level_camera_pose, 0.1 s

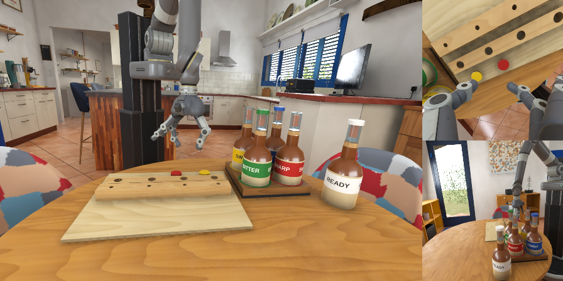R -74 207 716, 1 100 0, -95 0 32, 61, tips 0 -43 176, 30 125 157, 0 41 178, -30 124 157. Camera 348, 1 26 97, 100 -5 0
R481552429501600500405500532061t500500500i500500500m500500500r500500500

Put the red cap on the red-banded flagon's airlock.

R475563428500600500405500531062r500500499
